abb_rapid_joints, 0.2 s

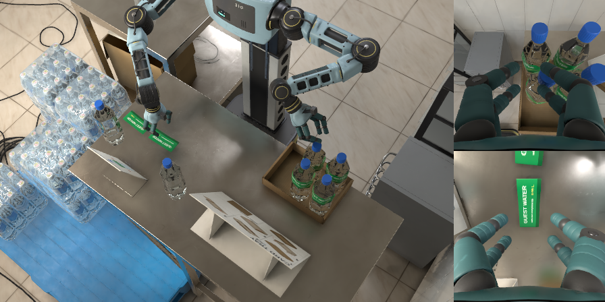R joints 75 16 -90 66 78 -81 -130, 543 -67 122, 0 0 -100, -100 -2 0, 56, tips 18 -36 131, 19 36 131, -19 36 131, -19 -36 131. L joints 68 98 -78 138 -134 113 35, 310 508 282, 0 76 -65, 100 -1 -1, 27, tips 19 22 131, 19 -21 131, -19 -21 131, -19 20 131. Torso joints 836. Base. Camera 1164 836 1840, -35 -31 -88, -59 80 -5
T_ROB_R: MoveAbsJ [75.4,16.0,-89.5,66.5,78.2,-81.1,-129.7], vmax, fine, tool0;
T_ROB_R: g_MoveTo 56.2;
T_ROB_R: Set_thumb [18.2,-36.2,130.7];
T_ROB_R: Set_index [18.6,36.2,130.9];
T_ROB_R: Set_middle [-18.6,35.6,130.8];
T_ROB_R: Set_ring [-18.6,-35.7,130.8];
T_ROB_L: MoveAbsJ [67.8,98.2,-77.7,138.1,-134.3,113.2,34.8], vmax, fine, tool0;
T_ROB_L: g_MoveTo 26.8;
T_ROB_L: Set_thumb [18.7,22.2,131.1];
T_ROB_L: Set_index [18.6,-20.8,131.2];
T_ROB_L: Set_middle [-18.6,-21.4,131.2];
T_ROB_L: Set_ring [-18.6,20.0,130.8];
Set_torso [835.7];
Set_base [0.0,0.0,0.0];

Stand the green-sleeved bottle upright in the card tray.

T_ROB_R: MoveAbsJ [75.4,15.9,-89.5,66.4,78.3,-81.2,-129.8], vmax, fine, tool0;
T_ROB_R: g_MoveTo 56.3;
T_ROB_R: Set_thumb [18.2,-36.4,130.7];
T_ROB_R: Set_index [18.6,36.4,131.0];
T_ROB_R: Set_middle [-18.6,35.9,130.8];
T_ROB_R: Set_ring [-18.6,-36.0,130.8];
T_ROB_L: MoveAbsJ [67.9,97.9,-77.5,138.3,-134.1,114.0,34.9], vmax, fine, tool0;
T_ROB_L: g_MoveTo 29.4;
T_ROB_L: Set_thumb [18.8,23.2,131.0];
T_ROB_L: Set_index [18.6,-22.7,131.1];
T_ROB_L: Set_middle [-18.6,-22.9,131.0];
T_ROB_L: Set_ring [-18.6,28.9,131.3];
